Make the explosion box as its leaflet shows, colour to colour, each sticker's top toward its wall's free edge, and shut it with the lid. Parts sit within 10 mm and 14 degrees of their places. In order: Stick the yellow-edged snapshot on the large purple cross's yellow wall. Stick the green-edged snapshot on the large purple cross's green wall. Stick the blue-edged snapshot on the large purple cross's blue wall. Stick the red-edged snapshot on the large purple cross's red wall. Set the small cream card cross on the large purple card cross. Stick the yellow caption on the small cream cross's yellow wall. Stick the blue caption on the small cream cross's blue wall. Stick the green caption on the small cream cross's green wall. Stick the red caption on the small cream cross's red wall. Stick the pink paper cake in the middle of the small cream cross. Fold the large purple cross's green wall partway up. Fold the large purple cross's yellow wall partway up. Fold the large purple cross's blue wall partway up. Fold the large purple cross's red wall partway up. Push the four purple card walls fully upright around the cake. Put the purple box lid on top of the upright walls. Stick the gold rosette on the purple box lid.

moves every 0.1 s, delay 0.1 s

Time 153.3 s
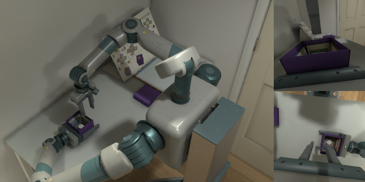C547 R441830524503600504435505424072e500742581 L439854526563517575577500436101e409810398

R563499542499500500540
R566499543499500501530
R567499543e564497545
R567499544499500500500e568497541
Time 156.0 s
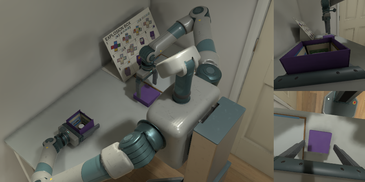C547 R514846573500600500435500424128e583752615 L439854526563517575577500436101e409810398

R501507499
R501515499
R502525499
R501529500
R501527500
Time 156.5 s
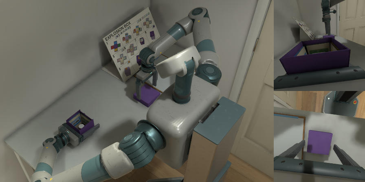C547 R514851573500600500435500424128e581756615 L439854526563517575577500436101e409810398

R501521500
R501512499
R501505499501499501477
hold
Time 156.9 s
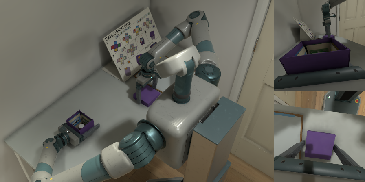C547 R514858574500600500435500424128e581759615 L439854526563517575577500436101e409810398

hold
R501499499500500500500
R501498499
R501489499500500500493
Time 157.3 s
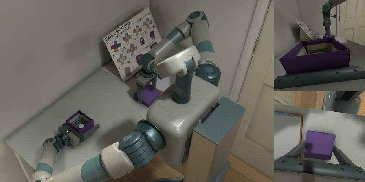C547 R514858573500600500435500424110e581759615 L439854526563517575577500436101e409810398

R500477500500500500504e503486500
R500458500e505475499
R500443499500501500500e507468498
R496434496500503500500e503465497
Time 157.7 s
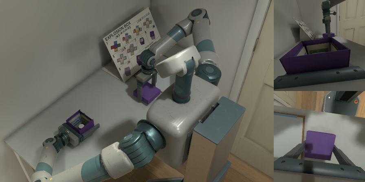C547 R514844574499600500435500424110e583752615 L439854526563517575577500436101e409810398

R490434491500506500500e492465496
R475448481500513499500e467469497
R460464470500520499500e443474496
R447482461500527499500e421482492
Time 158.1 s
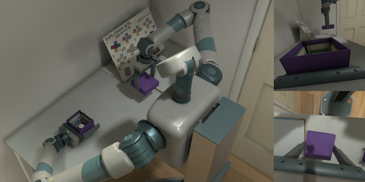C547 R507828569500600501425500433110e575741614 L439854526563517575577500436101e409810398

R439492455500531500500e413489487
R436497452500533501500e412492481
R435499451500533501500e415494476 L501499499
R435499451499533502500e419497470
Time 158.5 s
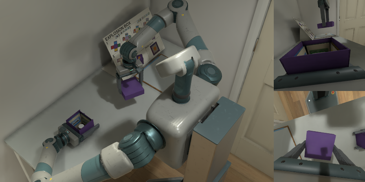C547 R485826554501600501406501465110e545737608 L439854526563517575577500436101e409810398

R435499451499534501500e423499466
R435499452500534502500e427499461
R435499452500534501500e431502458
R435500452500534502500e435503454
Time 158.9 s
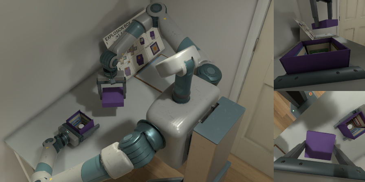C547 R463826537501600501400501505110e519736595 L439855526563517575577500436101e409810398

R435500453500534502500e439504451
R435499453500534502500e443504448
R437499455500533502500
R444500460500529502500
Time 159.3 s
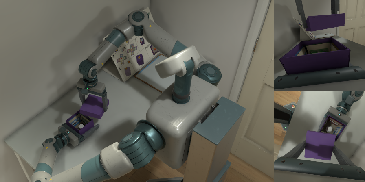C547 R441826521501600500410501543110e499737578 L439854526563517575577500436101e409809398

R454502468500524502500
R469507479500516501500
R482512489500509501500
R493511496500504501500
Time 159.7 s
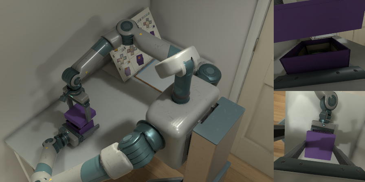C547 R427829512501600500422501563110e489740566 L439855526563517575577500436101e409809398

hold
R501501501
hold
hold
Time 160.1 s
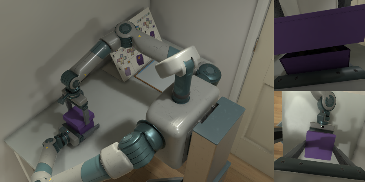C547 R427831512500600500423500564110e489741566 L439854526563517575577500436101e409809398

R501499500
hold
hold
R502499501
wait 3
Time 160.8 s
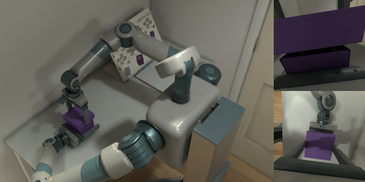C547 R427831512500600500423500564110e489741566 L439854526563517575577500436101e409809398

hold
R501504499
R501510499500500501500
R501515499
R501516500
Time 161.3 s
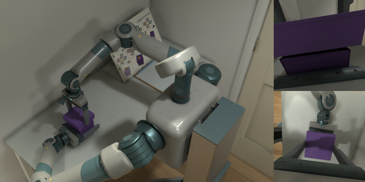C547 R427833512500600500423500564110e488743566 L439854526563517575577500436101e409809398

R502515500
R502513500
R502508500
R501504500
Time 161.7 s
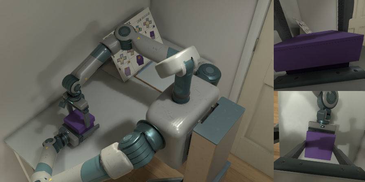C547 R427838511500600500423500564110e488746566 L439855526563517575577500436101e409809398

hold
hold
hold
L501499500500500500527
hold
